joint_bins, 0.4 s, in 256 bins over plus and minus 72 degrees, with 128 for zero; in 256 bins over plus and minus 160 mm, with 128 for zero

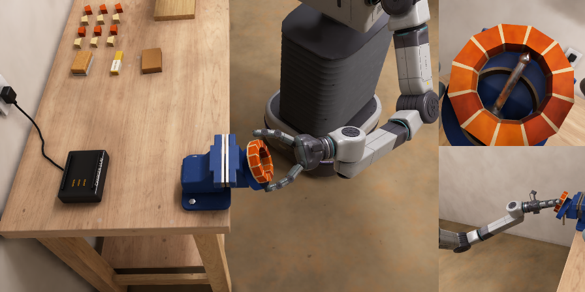R joints 48 67 0 123 -42 54 -119, 460 -164 330, 23 97 -7, 96 -24 -12, 126, tips 0 -75 146, 12 74 147, -12 74 147. L joints 36 37 -6 92 -69 24 -132, 777 308 99, 87 -48 13, -49 -76 43, 125, tips 0 72 145, 12 -70 146, -12 -70 147. Torso joints 120. Camera 1191 672 978, -34 -45 -82, -71 70 -8

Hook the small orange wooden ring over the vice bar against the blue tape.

128 128 128 128 128 128 128 255 128 128 128 128 128 128 128 128 128 115 139 137 140 130 129 136 252 128 128 128 128 128 128 128 128 128 128
